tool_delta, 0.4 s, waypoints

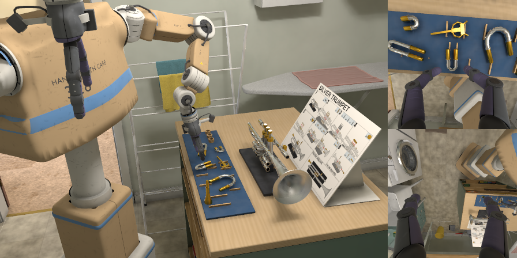R -200 215 596, 0 100 0, -17 0 99, 126, tips 0 -74 146, 0 74 147. L -19 704 1221, 18 98 5, 26 0 -96, 45, tips 0 31 146, 0 -30 146. Base. Camera 784, -3 44 90, 100 6 0

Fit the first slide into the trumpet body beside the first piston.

R500500500 L495499556499502504501t500500500i500501500 B500500500
